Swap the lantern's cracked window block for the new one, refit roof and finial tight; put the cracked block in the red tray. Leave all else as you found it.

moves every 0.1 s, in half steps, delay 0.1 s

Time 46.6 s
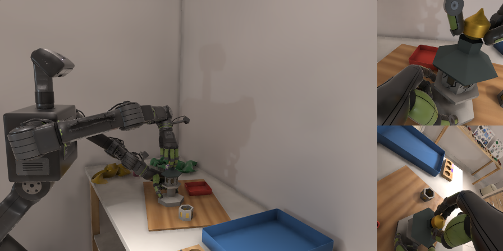C510 R487595550500600499537499407019t515531624i524566625m506564625r490540565l479539558e452540502 L483632553545573449424502435047t522495624i518409625m506457569r490459561l479460555e406603628

R500498498504396499500t502525489i498485495m500489495r500500497l500500498e525490415 Lm500500502
R500496498502390498500t502526489r500500497l500500498 Lt493498500
R500496498502390498500r500500497l500500498 Lr500500501l501500501
R500496500504388499500r500500497l500501498 Lm500500501
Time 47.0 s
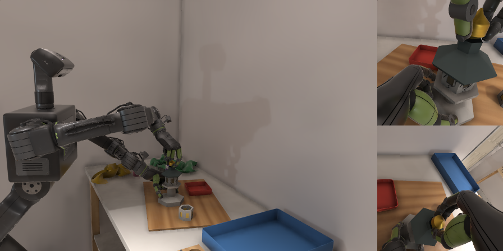C510 R487596550500600500590500456017t515532623i524565625m506563624r490540561l479540555e458539484 L483632553545573449424501434047t522495624i518409625m506456571r490459563l478460557e406603628

R498496500504390499500t502522491i498487496m500491496l500501498
R498496500504392499500t502523491i498486496r500501498l500501498
R498494500504394499500m500490496l500501498 Lr500500501
R498494500506404499500t501520492i499487496m500491496r500501498
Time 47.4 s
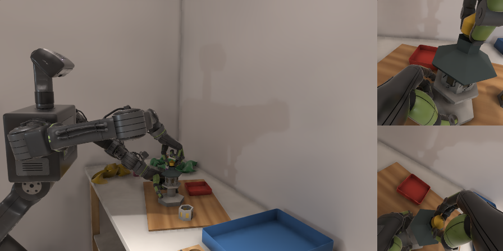C510 R487596549500600499593501536017t515532623i523565625m506563625r490540558l478541553e459540463 L483632553545573449425502434047t521495624i517409625m506456572r490459564l479460557e406603628

R498494502507420497500t501516494i499490497m500493497r500501499 Li498504501
R500494502505444497500t501506498i499497499m500497499r500500501
R498494502502466498500t501499500i499502500m500501500l500499501
R498494502500484500500t501498500i500504500m500503500
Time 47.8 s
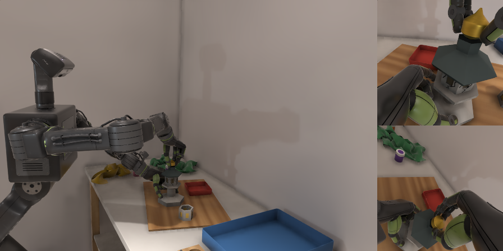C510 R487596549500600500557500582018t514531623i524565625m506564625r490541557l478541551e459546453 L483631553545573450425502434047t521495624i517409625m506456572r490459564l479460558e406603628

Rt500497500i500505500m500505500l500500501 Lt494495500i498507500r500500499
Ri500503500 Lt494493500i498509500m500500498r500500498l500500499
Ri500501500m500501500 Li498510500m500500497r500500497l500500498
Lt494494500i498509500m500500497r500500497l500500498
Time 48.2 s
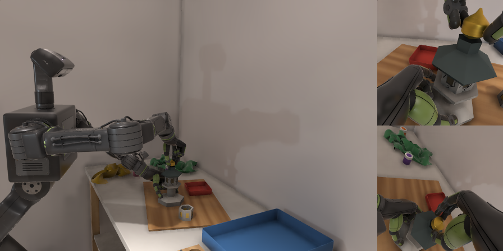C510 R487596550500600500551500586027t515527624i523570625m506568625r490541558l478541552e459547453 L483631553546573449424502434047t521495624i517409625m506456572r490459563l479460557e406603628

Lt494495500i498507500m500500497l500500498
R500500498500514500500 Lt494496500i498506500m500500499
R500500498500540502500t500498500m500501500r500500502l500500501 Li498505501m500500501r500500501l500500501
R498500500498568502500r500500503e503486523 Lt494497501
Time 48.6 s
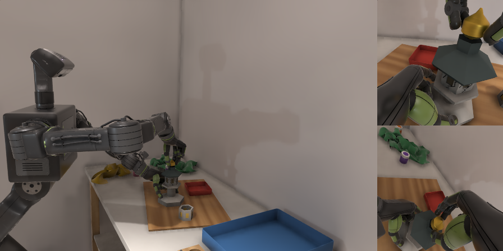C510 R487596549500600500558500582027t515527624i523570625m506568625r490541558l478541553e459547453 L483632553545573449424502435048t521495624i517409625m506456568r490459561l479460555e406603628

R498500500496590501500r500500503l500500502e507490548 Lm500500502r500500502
R500500502498602502500t501498501m500501500r499500503l501498503 Lt494496500i498506500m500500502l500500501
R500500502498610502500r499500503l501499503 Lt494491500i498511500m500500501
R500500500496612501500r500500502l500500503 Lt495483499i499519499m500500498r500500499l500500499
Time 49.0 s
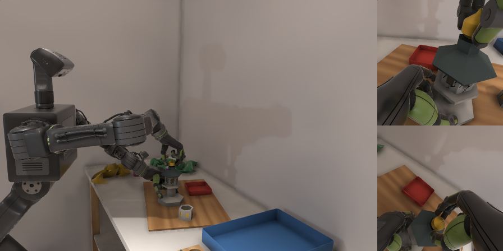C510 R487596550500600501596500527030t515524624i523570625m506569625r490541562l478540556e460544462 L483631553545573449424502435047t521495625i517409625m506456571r490459563l478460557e406603628

R500498500496612501500r500500502l500500502e491484610 Lt496476498i500526498m500500497r500500497l501499498
R498500500495614503500r500500502l500500502 Lt495479499i499523499m500500497
R498498500495612503500 Lt495482499i499520499m500500497r500500497l501499498
R498498498495608503500t500505500i500495500m500496500r500499502l501499502 Lt494485500i498517500m500500497r500500497l500500498
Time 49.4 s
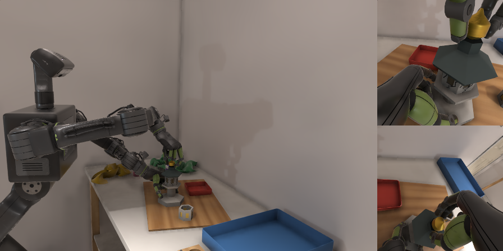C510 R488595550500600501585500447031t515524624i523570625m506570625r490541565l478540558e458541484 L483631553545573449424502435047t522495625i518410625m506456568r490459560l479459555e406603628

R498500498495602503500l501499501e472512589 Lt494486500i498515500m500500497l500500498
R496502499496584501500t500505500i500495500m500496500e468496576 Lt494488500i498514500r499499498l500500498
R498498500498560502500t500502500i500498500m500501500e471486556 Lt494487500m500499498l500499498
R498496500500532500500t500506498i500497499m500498499r500500499l500500499 Lt494486500i498515500
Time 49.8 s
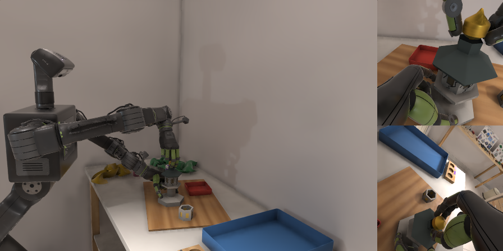C510 R487595550501600500531499405022t515529624i524566626m506566625r490540566l479539560e452543502 L483631553545573449424502435047t521495625i517410625m506456564r490459557l479459552e406603628

R498496498500504500500t501517494i499491497m500492497r500500497l500500498 Lr500499499
R499500496500476500500t503526490i498485495m500487495l501500497
R499498496502448500500r500500497e519492456 Lt495485499i499517500r500499499
R501498496502424498500t501517494i498489496m500493497r500500497l501501497e526496435 Lt495484499
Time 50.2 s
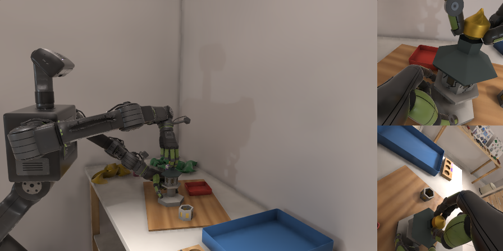C510 R487595550500600499535499406018t516532623i524565625m506564624r490540564l479539557e451541504 L483631553545573449424502435047t521495625i517410625m506455563r490458556l478458551e406603628

R501498496504406499500t501519493i498489496m500493497r500500497e528496419 Li499518500
R500496498504394499500r500500497l500500498 Lt494485500i498517500
R500496498505388497500t502522492i498488497m500492497r500500497l500500498 Lt494487500i498516500
R500496498503390496500t502525490i498486496m499490496l500500498
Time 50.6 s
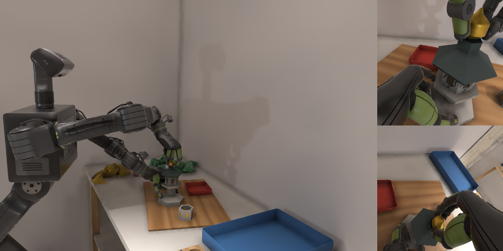C510 R487596550500600500588500453018t515532623i524565625m506564624r490540560l479540554e457539488 L483631553546573449424502435047t522494625i517409625m506455563r490457556l478458551e406603628

R500496498502390498500t503526489i498485495m499489496r500501498l500501498 Lt494486500i498517500
R500496498504390499500t503528489i498484495m500488496r500501498 Lt495484499i499519499
R500496498506392499500l500501499 Lt495483499i499520499
R500494498504398499500 Lt495482499i499521499
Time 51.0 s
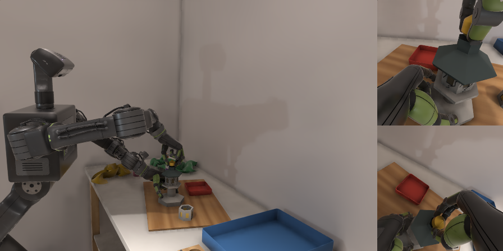C510 R487596549500600500594500533017t515532624i524565625m506564624r490540558l479540552e459539466 L483631553546573449424502434047t522494625i517409625m506455563r490457556l478458551e406603628

R500494500505408497500t503526490r500501499l500501499 Lt494484499i499519500
R502494500505426497500t501516495i498491497m500493497 Lt494486499i499517500
R500494500504450499500t500503499i500498499m500499499r500500501l500499500 Lt494487499i499516500
R500494502502482500500t500499500i500502500m500502500r500499501l500499501 Lt494488500i498515500
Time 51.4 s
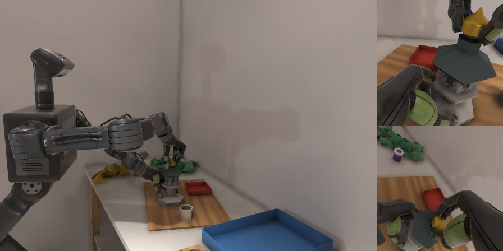C510 R488596549500600500558500581018t516531624i524565625m506564625r490541557l478542551e459545454 L483631553546573450425502434047t522494624i517409625m506455563r490457556l478458551e406603628

R498496502500522500500t500497500i500504500m500504500 Lt494490500i498513500
R498498500498560502500t500495500i500505500m500505500r500500501l500500501e503488523 Lt494492500i498511500
R496500499497586504500t500495500i500503500r500500502l500500503e506496539 Lt494493500i498510500
R498502500495602503500r500501505l501499503 Lm500500501r500500501l500500501
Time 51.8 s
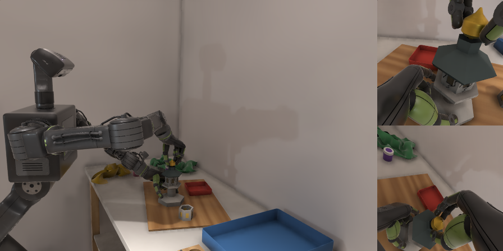C510 R488595549499600501576500565028t515526624i524569625m506569625r490540558l478540552e459545455 L483631553546573450425502434047t522494624i517409625m506455563r490457556l478458551e406603628

R500502500496610501500r500500504l501498503 Lt494494500i498509500m500500502r500500502
R500502500496614501500m500500501l501498503 Lt494496500i498508500m500500503l501501502
R500502500496614501500i499500500r499500502 Li498507500m500501503r500501502l501501502
R498500500494614501500l500500502 Lt494497500i498506500m500501503r500501503l501501503
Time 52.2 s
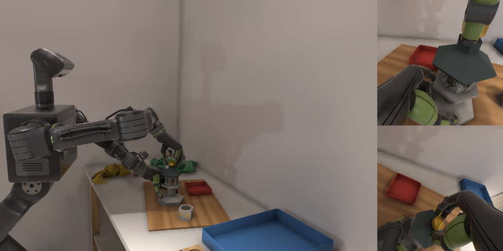C510 R487595550499600502600501490031t515523624i524570625m506570625r491540563l479538557e459542471 L483632553546573449424502434047t522495624i517409625m506456566r490458558l478459553e406603628

R498500498494614501500r500500502 Li498505501m500501503r500501503
R498500498494610501500t500505500i500495500m500494500r500500503l500501502 Lt494498500m500500503r500501503l500501502
R498500498496602501500e474510589 Ll500501502
R498500498496590501500i500495500m500494500r500500501e468492580 Lt494497500i498506500m500500502r500500502
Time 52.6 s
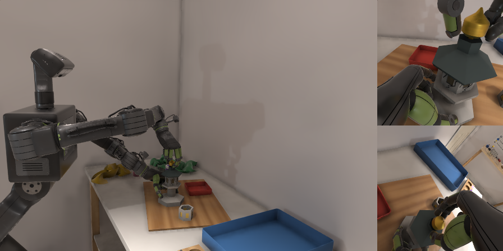C510 R487595550500600501560500420026t515526624i524567625m506567626r490540566l479539559e456543493 L483631553546573449425502434047t522495624i517409625m506457569r490459562l479460555e406603628

R498498498498566502500t500504500i500496500m500499499e472486565 Lt494492500i498510500m501500500r500499500
R496498499498538502500t500503499i500498499m500496498e478490537 Lt494488500i498514500m500500497r500499498l501499498
R496498497500510500500t501513496i499493497m499492496r500500498l500500498 Lt494490500i498512500r500500497
R498498498500482500500t502523492i498487496m499487495r500500497l501500497e506498487 Lt494492500i498510500m500500497r500500497l501499498
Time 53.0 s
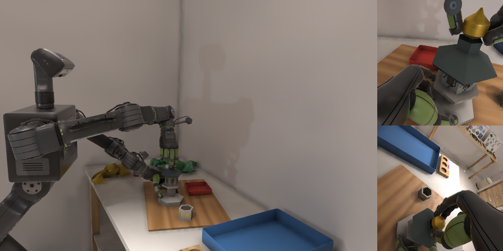C510 R487595550500600500523500403021t515530624i524566626m507565625r490540566l479539559e450541506 L483631553546573449424502434047t521495624i517409625m507456568r490458561l479460555e406603628

R498498498502454498500t503526490i497485495m499486494r500500497e518498462 Lt494493500i498509500m500500497r500500497l500500498
R500496498502430498500t501517494i498489497m500491497r500500497l501501497e525500443 Lt494494500i498507500m500499498r500499498l500499499
R501496496502408498500r500500497 Lt494495500m500499500r499500500
R501496496502394498500t501519493i499487496m500491496r500500497l500500498e526490411 Lt494496500i498506500m500500502r500500502l500500501
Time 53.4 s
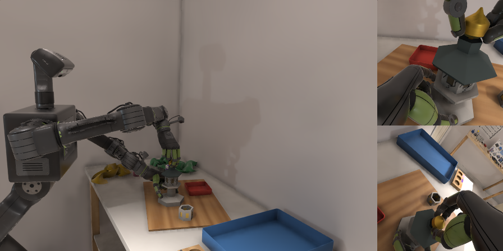C510 R487595550500600500559500419018t516531624i524565625m506563625r490540562l479540555e454541498 L483632553546573449424502434047t522495624i517409625m506456565r490458558l479459553e406603628

R500496498504390499500t502523491i498486495m500489495r500500497l500500498 Lt494497500m500501503l500501502
R500496498504390499500t502526490i498485495m500488495l500500498 Li498505500m500501503r500501503l500501502
R498496498505390497500r500501497l500501498 Lm500500503l501501502
R498494498505390497500t502523491i498488496m500490496l500501498 Lt494498501i498505501r500501502l501501502
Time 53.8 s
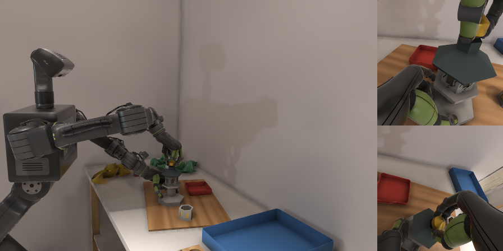C510 R488596550500600500599500488017t515531624i524564625m506562625r490540559l479540553e458539478 L483632553546573449425502434047t522495624i517408625m506457569r490459561l478460555e406603628

R498494498504390499500t502525490i497487495m500489495 Lm500500502r500500502
R498494500504394499500t502523491i497487496m500490496r500501499l500501499 Lm500500502l500500501
R500494500504408499500 Lt494496500i498507500l500500501
R500494500504422499500t501516495i499490497m500493497 Lt494490499i498513500m500500499
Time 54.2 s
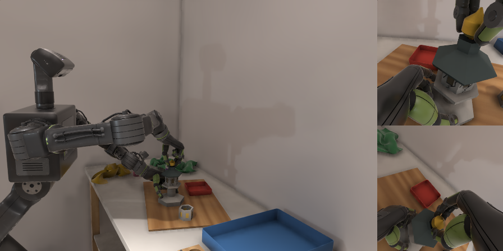C510 R488596549500600499578501563017t515531623i523565625m506563625r490542557l478541551e459543458 L483631553546573450425502434047t522495625i517409625m506456571r490459563l479461557e406603628

R500492500504446499500t500505499i500497499m500498499 Lt495480498i499522499m500500497r500500498l500499498
R500494500502468498500t500499500i500501500m500501500r500499500l500499500 Lt496473498i500529498r500500497
Rt500497500i500504500m500503500 Lt495479499i499524499m500500497l501499498
R498496500t500497500i500505500m500504500 Lt495484500i499518500m500500497r500500497l501499498
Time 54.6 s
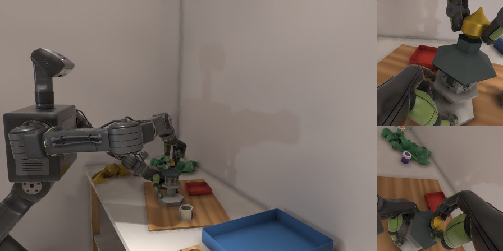C510 R488596550500600500551500586021t515529624i524566625m506564625r490541557l478541551e459547453 L483631553546573450425502434047t522494625i517409625m506456569r490459561l478460556e406603628

R498498500500500500500i500503500 Lt494488500i499515500m500500497l500499498
Rm500502500 Lt494489500i499514500m500500497r500499497l500500498
R500500498500506500500i500499500 Li499515500m500500497r500499497l500500498
R498500498500530502500 Lt494487499i498516500m500499498l500499498
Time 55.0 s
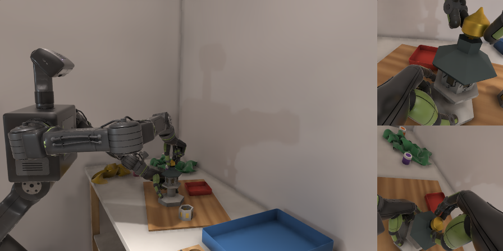C510 R488596550500600501552499586027t515526624i524569625m506568625r491541557l478541551e459547453 L483631553546573449424502434047t522494625i517409625m506456565r490459558l478459553e406603628

R496500499498556502500 Lr499499498
R496500501496580501500t500498500m500501500r500499502l500500501e504486537 Lm500499499l500499499
R498500502498598502500i500501500r500499506l501499505 Lt494489500i498514500r500499499
R500500502498608502500m500501500l501499504 Lt494491500i498512500
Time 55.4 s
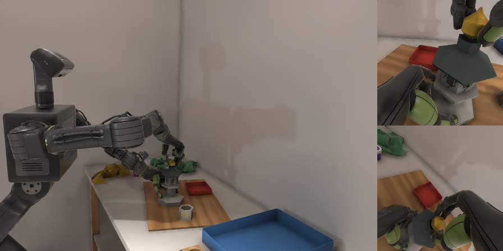C510 R487596550500600500585500553028t515526624i524569625m507569625r491540558l478541552e459544457 L483631553546573450424502434047t522495624i517409625m506455563r490458556l478458551e406603628

R500498500496612501500t500499500m500501500 Lt494493500i498510500m500500501r500499500
R498500500495614503500r500500502l501499503 Lt494494500i498509500m500500502r500500501l501501501
R498498500495612503500r500500502 Lt494495500i498508500m500501503r500501502l501501502
R500498500496610501500 Lt494496500i498507500m500501503r500501503l501501503
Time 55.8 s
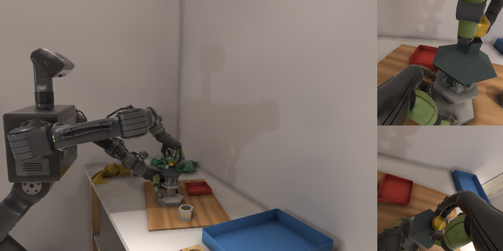C510 R487595550500600501596500473030t515524624i524570625m507570625r491540563l479539557e459541476 L483631553546573449424502435048t522495624i517409625m506455564r490457556l478458552e406603628

R498500500496610501500t500504500i500495500m500495500r499500502l500500502 Li498506500m500501503r500501503l500501503
R498500500495604503500 Lt494497500i498505500m500500503r500501503
R498500500497592504500t500504500i500495500m500495500e469498582 Lm500500503r500501503l500501502
R496500497498570502500t500503500i500496500m499500500e470482562 Lm500500503l501501502
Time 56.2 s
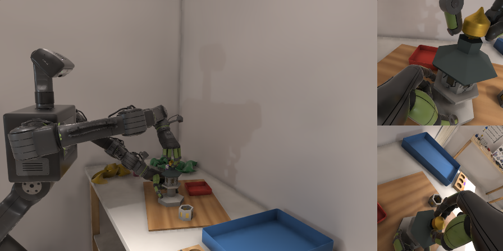C510 R487595550500600500549500413024t515528624i524565625m507567626r490540565l479539559e455544497 L483632553546573449424502435047t522495624i517409625m506456568r490459560l478460555e406604628

R496496499498544500500t500503501i499500500e477486545 Li498504501r500500502
R496498499500516500500t501505499i499496499m500495498 Lt494498501m500500502r500500502
R496498497502488500500t502516495i498490497m500490496r500501498l500501498 Lt494498500l500500501
R499498496502458500500t503525489i498484495m500485494r500500497e517496466 Lt494496500i498506500
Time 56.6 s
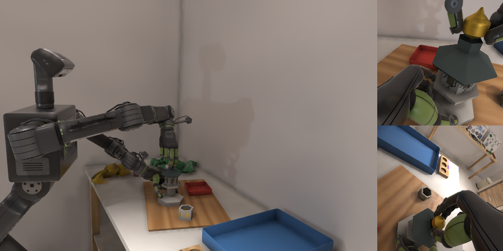C510 R487595550501600500524499403020t515531624i524565626m506567625r490540566l479539559e450541506 L483631553546573449424502434047t522495625i517410625m506456571r490459563l479461557e406603628

R498498498502434500500l501500497e525502445 Lt494491500i498510500
R500498498502412498500t500517494i498489497m500490497r500500497l501501498 Lt495485500i499516500m500500497r500499498l500499498
R500496498504396499500t500516494r500500497l501501498e526488411 Lt495484500i499517500r500500497
R500496498504388499500i497490497m500491497l500500498 Lt494487500i498515500m500500497l501499498
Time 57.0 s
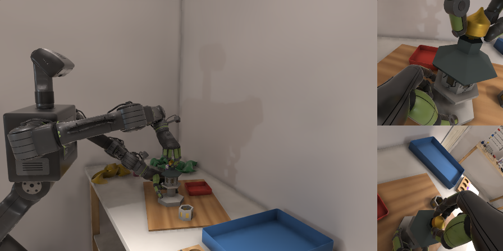C510 R487595550500600500571499430017t516532624i525564626m506565625r490540562l479540556e455540495 L483631553546573449424502434047t522495624i517409625m506456570r490459562l478460556e406603628

R500496498504388499500t501518493r500501497l500500498 Lt494488500i498514500m500500497r500500497l501499498
R498496498504390499500m500491496l500500498 Lm500500497l500499498
R498496498504390499500t502520493i498490496r500501497l500501498 Lm500500497r500499497l500500498
R498496498504392499500m500490496l500501498 Lm500500497l500500498
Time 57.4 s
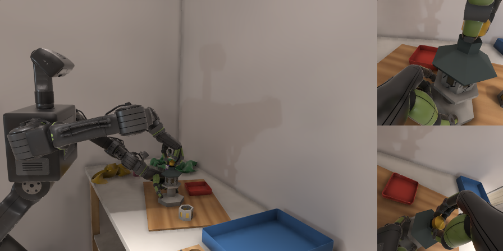C510 R487595550500600500600500505017t515532623i524564626m506565625r490541559l479540553e459538474 L483631553546573449424502434047t522495625i517409625m506456566r490459559l479459554e406603628

R500494498505394497500t502520493i498489496r500501498
R500494498505406497500t502523491i498487496m500488495l500501499 Lm500499498r499499498l500499498
R502494498504418499500t503525490r500501499
R502494498502442498500r500501499
